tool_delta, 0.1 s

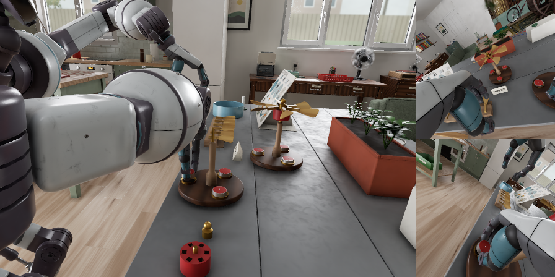R -45 348 699, 0 100 1, 12 -1 99, 30, tips 22 32 153, 34 83 154, 9 82 155. L -63 172 949, 0 100 0, -98 0 -20, 52, tips 21 -21 153, 34 -94 155, 9 -94 155. Base. Camera 406, 1 34 94, 100 -3 0

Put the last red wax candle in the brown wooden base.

R498499504500500500485t500512497i499495499m500493498 L500500500t500500500m500500500 B500500500
